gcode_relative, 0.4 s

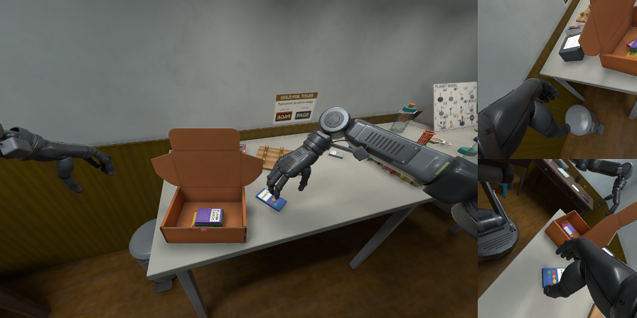R 522 -154 94, -1 2 -100, -32 95 2, 73, tips 15 2 124, 21 90 125, 4 91 125, -13 91 122, -27 93 108. L 522 403 143, 0 0 -100, -91 41 0, 64, tips 15 -7 124, 21 -86 126, 4 -86 125, -13 -87 122, -26 -82 111. Base. Camera 182 0 446, 82 -1 -57, -1 -100 0

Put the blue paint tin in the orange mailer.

T1 G91 G1 X35.3 Y6.0 Z-11.2 A0.2 B-0.3 C16.3 S73.0
T2 G91 G1 X0.3 Y0.2 Z-0.2 A0.0 B0.0 C0.0 S64.1
